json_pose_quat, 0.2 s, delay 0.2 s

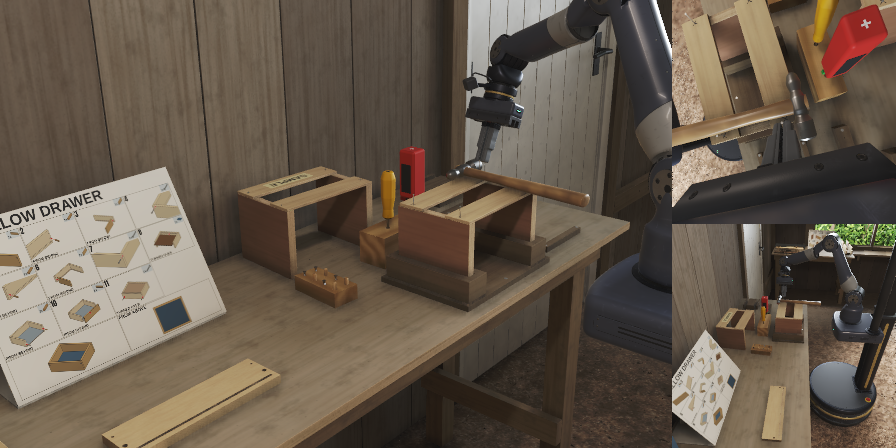R 532 -85 210, 1 40 -92, 100 -2 0, 2. Base. Camera -401 1343 714, 65 -67 -36, -73 -68 -3
{"arm": {"position": [0.532, -0.085, 0.210], "rotation": [0.142, -0.701, -0.684, -0.145], "gripper": 0.002}, "base": [0.000, 0.000, 0.000]}

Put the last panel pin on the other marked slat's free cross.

{"arm": {"position": [0.533, -0.078, 0.200], "rotation": [0.149, -0.691, -0.691, -0.152], "gripper": 0.000}}
